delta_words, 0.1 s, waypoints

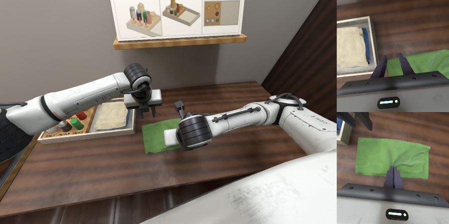R 44 465 256, -6 90 42, 99 0 15, 2. L -97 441 368, -4 96 28, 99 0 15, 44. Base. Head -19 49. Camera 1305, 0 75 66, 100 0 0

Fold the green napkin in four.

R down 4 near 1 tipaway 0 close 1 L right 0 tipaway 1 B500500500 E501500
